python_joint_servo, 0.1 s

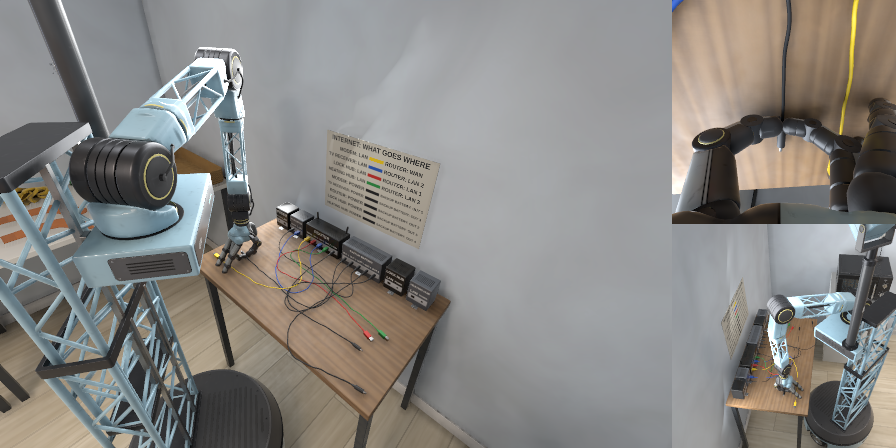R joints -70 69 0 116 -16 -3 -125, 217 447 6, -2 -3 -100, -85 -52 4, 0, tips 0 -14 158, 30 113 166, 0 8 160, -30 111 168. Torso joints 770. Base. Camera 323 -640 881, 22 81 -55, 97 -23 5
arm.servo_j([-1.228, 1.209, -0.002, 2.023, -0.275, -0.056, -2.185])
arm.gripper.move(0.000)
arm.move_thumb(0.000, -0.014, 0.158)
arm.move_index(0.030, 0.113, 0.166)
arm.move_middle(0.000, 0.008, 0.160)
arm.move_ring(-0.030, 0.111, 0.168)
torso.move(0.770)
base.move(0.000, 0.000, 0.000)

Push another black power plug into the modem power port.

arm.servo_j([-1.226, 1.198, -0.001, 2.030, -0.274, -0.052, -2.182])
arm.move_thumb(0.000, -0.009, 0.155)
arm.move_index(0.030, 0.105, 0.171)
arm.move_middle(0.000, 0.000, 0.156)
arm.move_ring(-0.030, 0.110, 0.169)
